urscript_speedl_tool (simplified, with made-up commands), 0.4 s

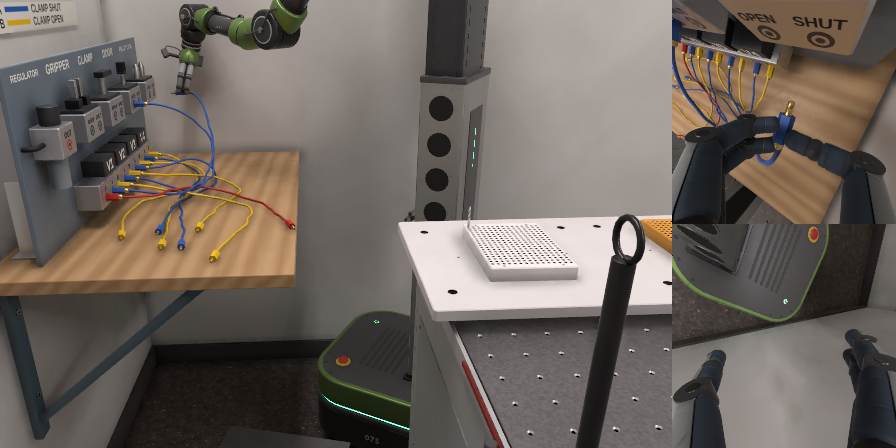R 305 723 1781, -40 92 3, -91 -40 -7, 126, tips 0 -75 146, 12 74 147, -12 74 147. L -477 277 1779, -16 88 -45, -26 40 88, 4, tips 0 9 126, 12 -12 132, -12 -13 131. Base. Camera 1346, 0 37 93, 100 1 0

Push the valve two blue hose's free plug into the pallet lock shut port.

right: speedl(in_tool([0.000, 0.000, 0.000, 0.00, 0.00, 0.00]), a=5)
right: rq_move(0)
right: set_thumb([0.000, 0.000, 0.000])
right: set_index([0.000, 0.000, 0.000])
right: set_middle([0.000, 0.000, 0.000])
left: speedl(in_tool([0.010, 0.011, -0.003, 0.00, 0.00, 0.00]), a=5)
left: rq_move(255)
left: set_thumb([0.000, 0.000, 0.000])
left: set_index([0.000, 0.000, 0.000])
left: set_middle([0.000, 0.000, 0.000])
set_base([0.000, 0.000, 0.000])
